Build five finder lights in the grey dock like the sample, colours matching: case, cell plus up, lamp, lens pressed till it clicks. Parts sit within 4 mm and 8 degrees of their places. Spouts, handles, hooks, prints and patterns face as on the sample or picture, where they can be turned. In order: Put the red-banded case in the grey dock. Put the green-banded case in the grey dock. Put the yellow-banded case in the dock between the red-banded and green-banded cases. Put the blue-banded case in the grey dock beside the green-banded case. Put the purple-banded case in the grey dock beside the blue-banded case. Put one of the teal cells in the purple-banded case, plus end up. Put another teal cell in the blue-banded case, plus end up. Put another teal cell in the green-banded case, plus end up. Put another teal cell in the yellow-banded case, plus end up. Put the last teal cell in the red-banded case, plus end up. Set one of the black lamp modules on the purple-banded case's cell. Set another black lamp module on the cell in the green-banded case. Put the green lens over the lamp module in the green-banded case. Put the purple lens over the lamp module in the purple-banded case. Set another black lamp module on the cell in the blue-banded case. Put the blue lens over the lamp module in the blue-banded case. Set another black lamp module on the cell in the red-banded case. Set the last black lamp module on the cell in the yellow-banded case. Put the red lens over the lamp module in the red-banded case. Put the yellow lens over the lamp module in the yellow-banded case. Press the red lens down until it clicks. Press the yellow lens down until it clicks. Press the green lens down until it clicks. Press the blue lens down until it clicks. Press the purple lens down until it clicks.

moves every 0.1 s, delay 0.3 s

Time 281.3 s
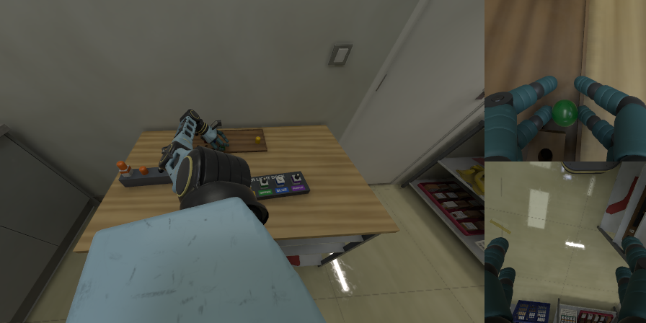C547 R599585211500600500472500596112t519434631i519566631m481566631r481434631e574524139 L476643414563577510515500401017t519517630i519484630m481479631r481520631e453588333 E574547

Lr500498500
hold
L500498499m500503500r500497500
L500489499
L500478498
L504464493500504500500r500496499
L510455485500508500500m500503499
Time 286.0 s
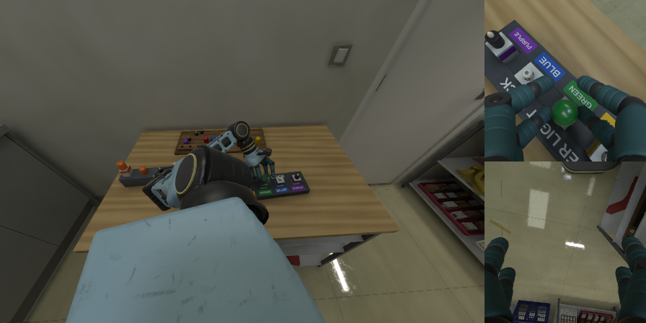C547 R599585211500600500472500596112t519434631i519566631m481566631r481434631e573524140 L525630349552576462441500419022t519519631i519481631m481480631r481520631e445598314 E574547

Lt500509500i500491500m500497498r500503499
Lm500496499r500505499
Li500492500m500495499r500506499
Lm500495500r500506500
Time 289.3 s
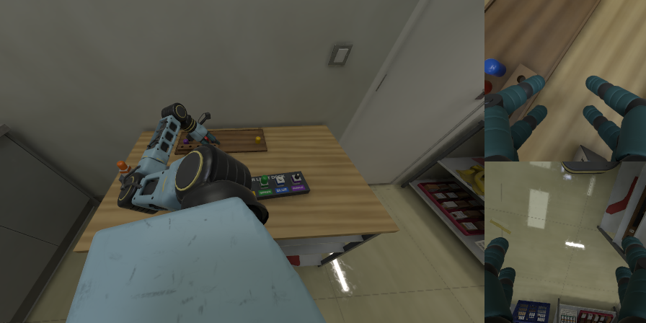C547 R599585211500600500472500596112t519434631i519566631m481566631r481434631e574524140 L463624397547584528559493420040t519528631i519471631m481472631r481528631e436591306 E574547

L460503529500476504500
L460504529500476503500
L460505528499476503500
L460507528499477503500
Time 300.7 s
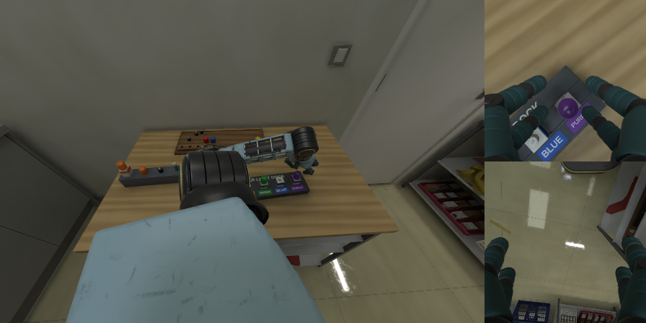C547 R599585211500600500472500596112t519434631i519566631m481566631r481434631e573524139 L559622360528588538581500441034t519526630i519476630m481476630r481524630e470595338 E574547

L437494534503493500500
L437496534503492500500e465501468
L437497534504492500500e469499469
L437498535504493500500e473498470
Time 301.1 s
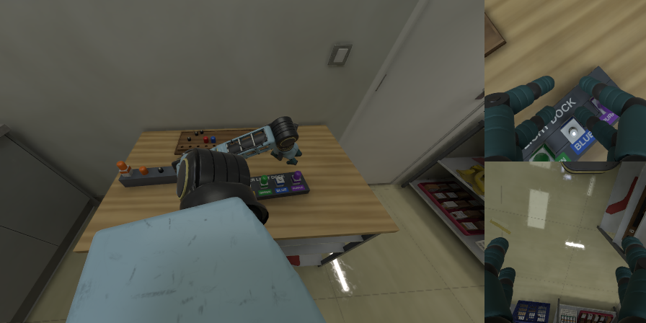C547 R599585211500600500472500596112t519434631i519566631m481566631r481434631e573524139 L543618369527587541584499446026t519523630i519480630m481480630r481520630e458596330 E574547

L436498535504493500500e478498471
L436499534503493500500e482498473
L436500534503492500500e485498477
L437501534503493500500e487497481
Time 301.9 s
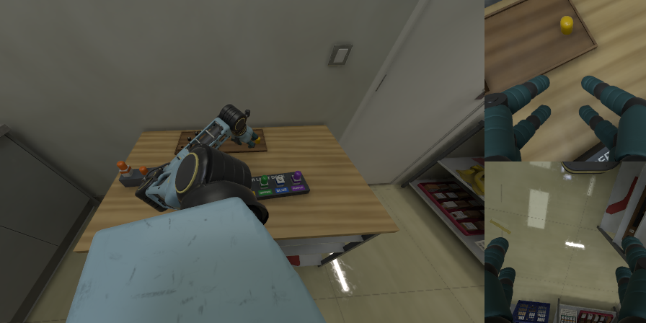C547 R599585211500600500472500596112t519434631i519566631m481566631r481434631e573524140 L502617392521584550591501459031t519524631i519476631m481476631r481524631e442596311 E574547

L437504533503492500500e496495499
L437505533503493500500e497495503
L437506534504493500500e498495507
L437507534504493499500e499494510
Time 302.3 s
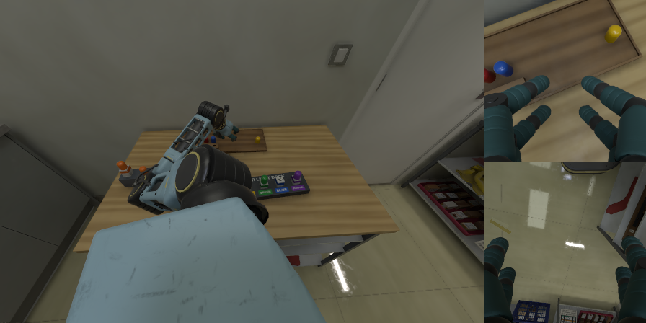C547 R599585211500600500472500596112t519434631i519566631m481566631r481434631e574524140 L482618404519582553594501466031t519524631i519476631m481476631r481524631e439595309 E574547

L438508533503493499500
L438510533503493499500
L438512533503492500500
L439515532503492500500
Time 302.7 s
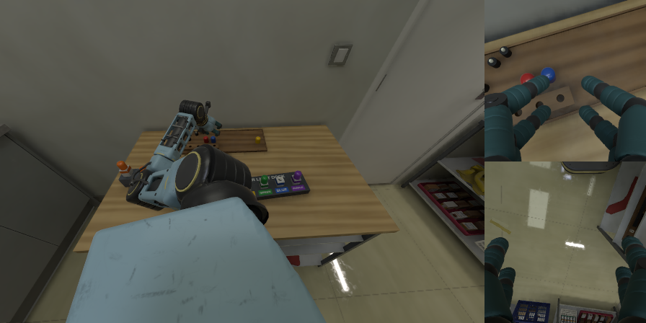C547 R599585211500600500472500596112t519434631i519566631m481566631r481434631e574524140 L461620415515581557597501474031t519524631i519476631m481476631r481524631e438593311 E574547

L441519531503493500500
L446522528503493500500
L458525522503494500500
L472524514
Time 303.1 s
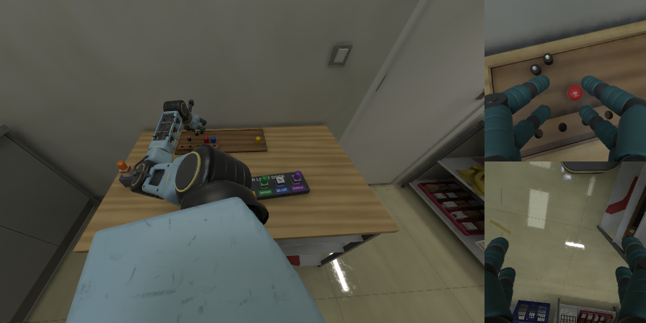C547 R599585211500600500472500596112t519434631i519566631m481566631r481434631e574524140 L440623427512579560598500481031t519524631i519476631m481476631r481524631e440590318 E574547

L485518507502497501500
L494509502501498501500
hold
hold
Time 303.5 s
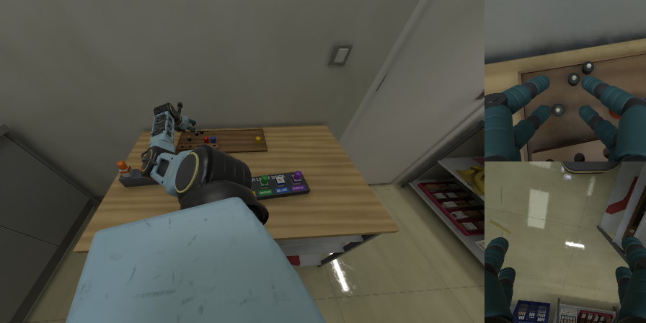C547 R600585211500600500472500596112t519434631i519566631m481566631r481434631e574524139 L425631435509577563599499487031t519524631i519476631m481476631r481524631e444586327 E574547

L499500499
hold
hold
hold
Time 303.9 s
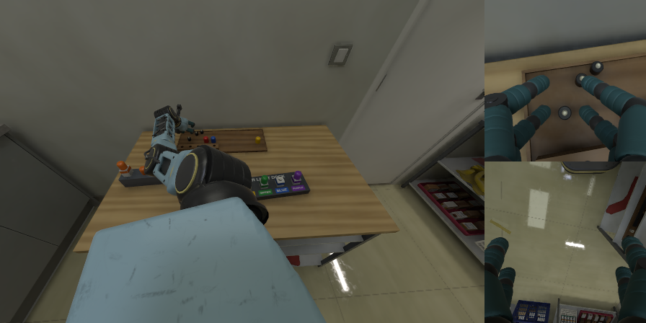C547 R600585211500600500472500596112t519434631i519566631m481566631r481434631e574524139 L424633436507577564599500489031t519524631i519476631m481476631r481524631e445586328 E574547

L500510499
L500520499
L500528499
L500528499
L500520499
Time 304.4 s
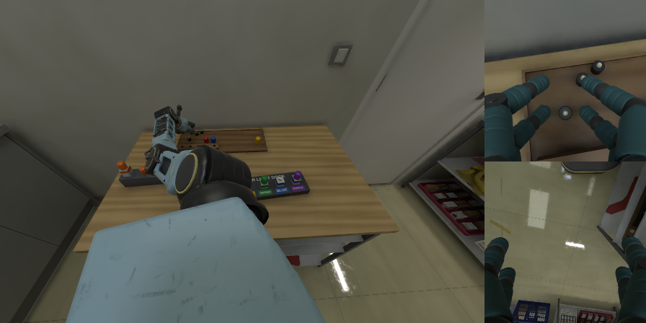C547 R600585211500600500472500596112t519434631i519566631m481566631r481434631e574524140 L423635436507577564599500489031t519524631i519476631m481476631r481524631e445586329 E574547

L500510498
hold
hold
hold
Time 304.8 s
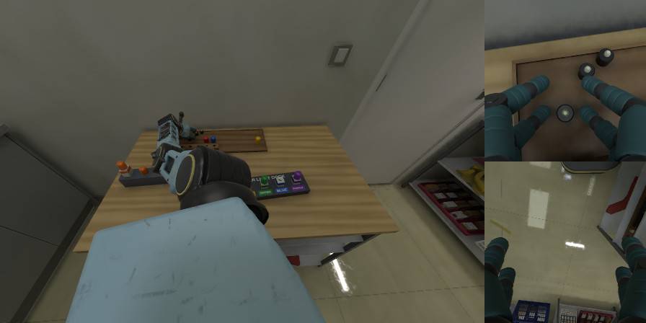C547 R599585211500600500472500596112t519434631i519566631m481566631r481434631e574524139 L424644436507577564599500489031t519524631i519476631m481476631r481524631e448587331 E574547

hold
Lt500496500i500505500m500505500r500495500
hold
Lt500496500i500505500m500505500r500495500
Lt500496500i500505500m500505500r500495500
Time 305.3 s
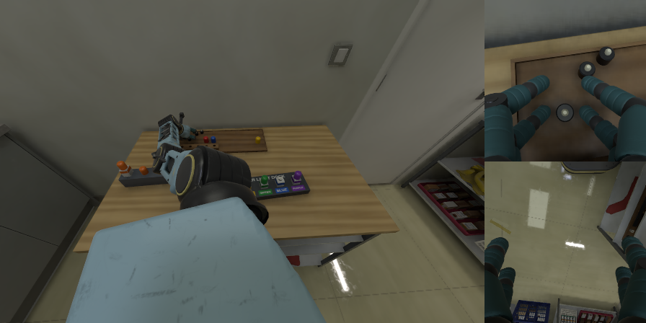C547 R600585211500600500472500596112t519434631i519566631m481566631r481434631e574524139 L424644436507577564599500489031t519524631i519476631m481476631r481524631e449587331 E574547

Lt500496500i500504500m500504500r500496500
Lt500499500i500503499m500503499r500497499
Lt500494498i500511496m500511496r500489496
Lt500489496i500518492m500518492r500481492
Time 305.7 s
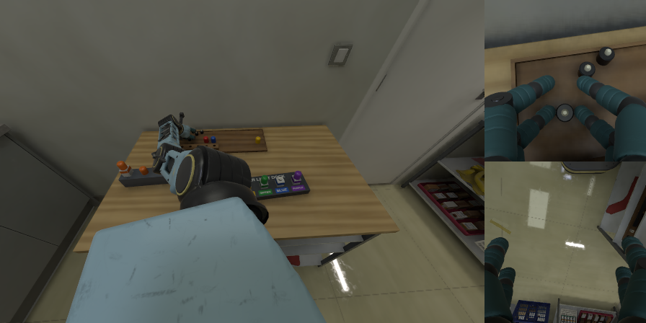C547 R600585211500600500472500596112t519434631i519566631m481566631r481434631e574524139 L424644436507577564599500489019t519518631i519482631m481482631r481518631e449587331 E574547

Lt500489496i500517493m500519492r500481492
Lt500495498i500509496m500517493r500483493
Lt500506503i500488505m500500501r500500501
Li500488505
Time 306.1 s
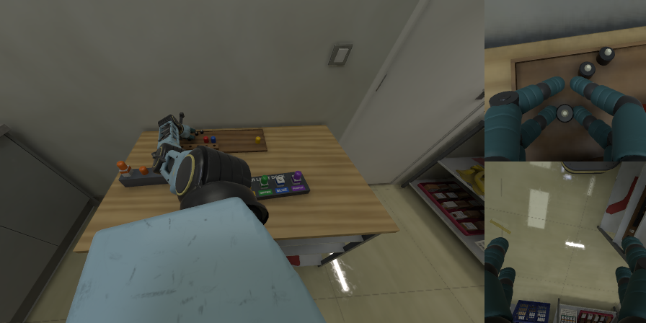C547 R600585211500600500472500596112t519434631i519566631m481566631r481434631e574524139 L424644436507577564599500489000t519510628i519495627m481484630r481515631e449587331 E574547

Lm500501501
hold
L500497499m500503500
L500488499r500498499
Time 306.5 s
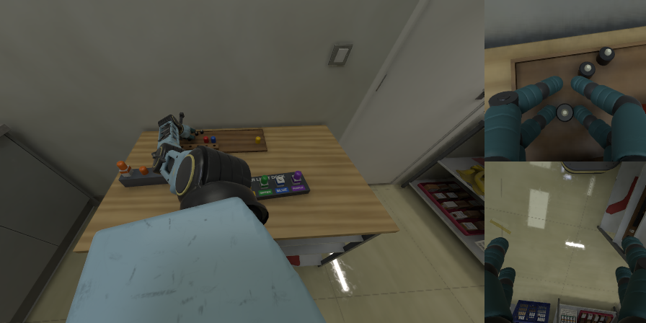C547 R600585211500600500472500596112t519434631i519566631m481566631r481434631e574524139 L424644436507577564599500489009t519514631i519488630m481483631r481517632e449587331 E574547

L501477498500501500500m500503499
L510464492500506500500m500503499r500497499
L521458484500513500500m500504499
L535460475500519500500
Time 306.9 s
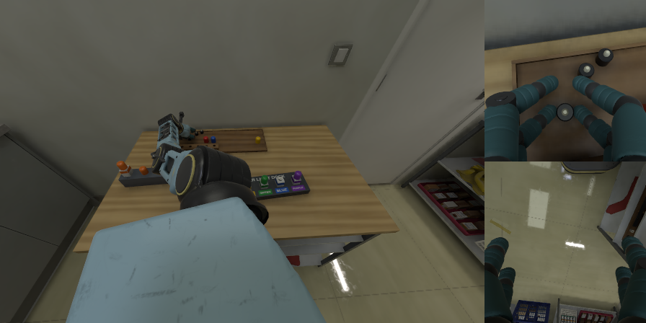C547 R599585211500600500472500596112t519434631i519566631m481566631r481434631e574524139 L424642435507577564599500489013t519515631i519485631m481483632r481517632e448587330 E574547

L545467468500523499500m500504498r500496498e483508468
L552475464500524499500
L555481462500525499500m500504498
L557485461500525499500r500495499
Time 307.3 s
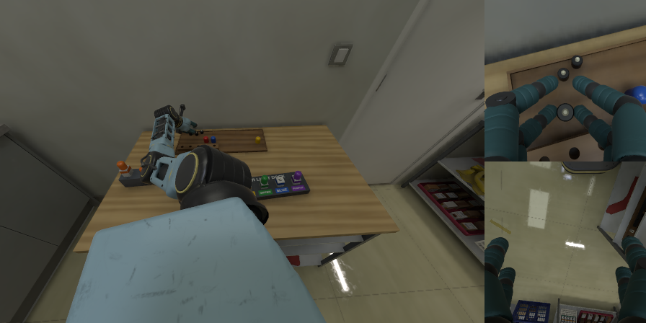C547 R600585211500600500472500596112t519434631i519566631m481566631r481434631e574524139 L431630431515577562597501475013t519515631i519485631m481484632r481517632e443588324 E574547

L557487460500526499500
L557489460500526499500
L557491460499526499500m500505498
L557492460499526499500r500495498
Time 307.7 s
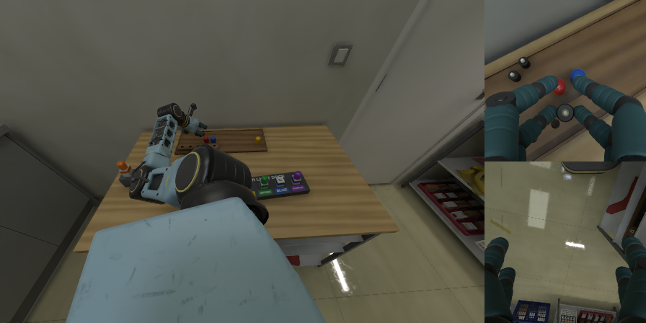C547 R599585211500600500472500596112t519434631i519566631m481566631r481434631e574524140 L450623419531577556587501450013t519515631i519485631m481484631r481517631e439592313 E574547

L557493460499526499500r500494498
L557495460499526499500
L558496460500525499500e500502494
L558497460500525499500
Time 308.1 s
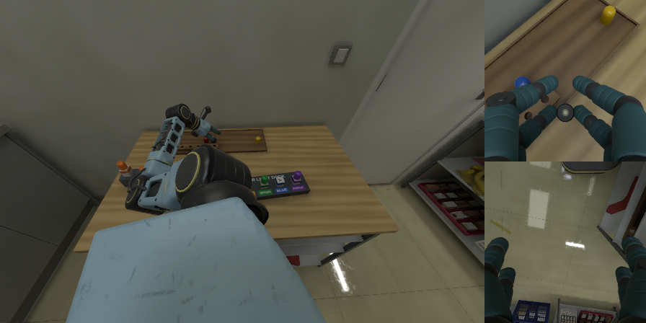C547 R599585211500600500472500596112t519434631i519566631m481566631r481434631e574524140 L469620405546577545569501428013t519515631i519485631m481484631r481516631e438594307 E574547

L557497460500525499500m500506498r500494498
L557498460499526499500m500506499
L556499460499526499500r500493498
L557500460499526499500
